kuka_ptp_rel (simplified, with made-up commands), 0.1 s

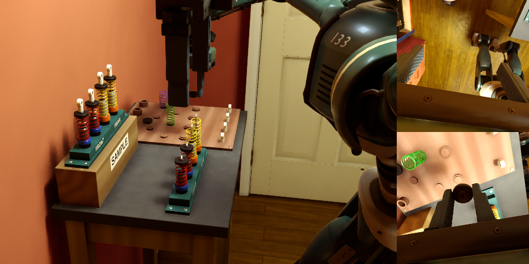R joints 115 54 -117 107 -79 80 -33, 441 -264 134, 0 -1 -100, -99 14 0, 28. L joints 1 121 31 104 130 -108 29, 316 366 388, 0 0 -100, 0 -100 0, 110. Torso joints 404. Base. Camera 218 835 547, 17 -89 -43, -98 -19 1

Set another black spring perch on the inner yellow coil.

R: PTP_REL {A1 0.26, A2 -2.57, A3 1.42, A4 0.70, A5 1.20, A6 0.38, A7 3.16}
R: GRIP(24.0)
L: PTP_REL {A1 -0.05, A2 0.04, A3 0.01, A4 -0.06, A5 0.01, A6 0.00, A7 -0.04}
